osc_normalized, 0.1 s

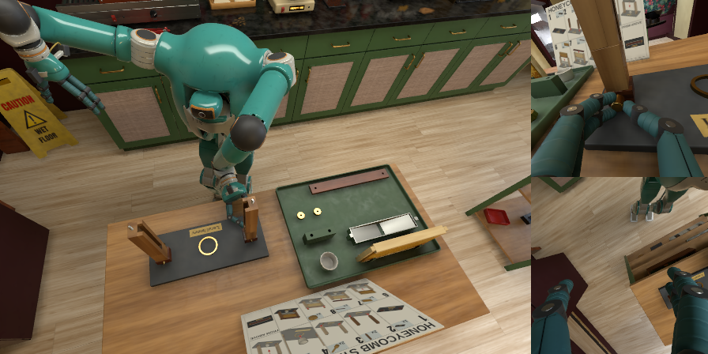R 343 -306 1207, 0 0 -100, 0 100 0, 126, tips 0 -75 146, 12 74 147, -12 74 147. L 469 218 897, 77 57 -28, 50 -82 -28, 7, tips 0 13 145, 12 -12 148, -12 -12 146. Base. Camera 794 301 1742, -53 -5 -85, -19 98 6

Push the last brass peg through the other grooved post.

[0.000, 0.000, 0.000, 0.000, 0.000, 0.000, -1.00, 0.000, 0.000, 0.000, 0.000, 0.000, 0.000, 0.000, 0.000, 0.000, 0.000, 0.000, 0.000, 0.000, 0.000, 0.000, 1.00, 0.000, 0.000, 0.000, 0.000, 0.000, 0.000, 0.000, 0.000, 0.000, 0.000, 0.000, 0.000]
